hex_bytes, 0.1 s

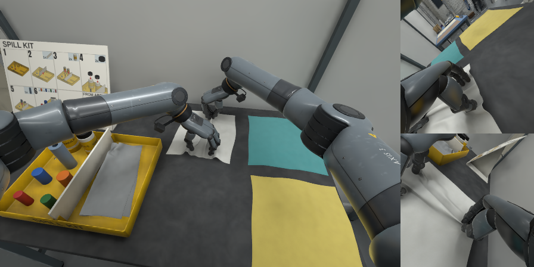R 42 508 594, -1 100 1, -99 -1 17, 0, tips 17 38 122, 24 51 124, 6 47 124, -13 48 121. L 3 504 417, 1 100 0, -99 1 16, 48, tips 17 -14 124, 26 -79 125, 6 -79 125, -15 -79 121. Base. Head -5 46. Camera 523, 0 72 70, 100 0 0

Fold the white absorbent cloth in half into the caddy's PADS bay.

800800800800800800FFF8008008008008008008008008008008008007F38028118008008007F3800800800800800800800800800800800800800800800800800
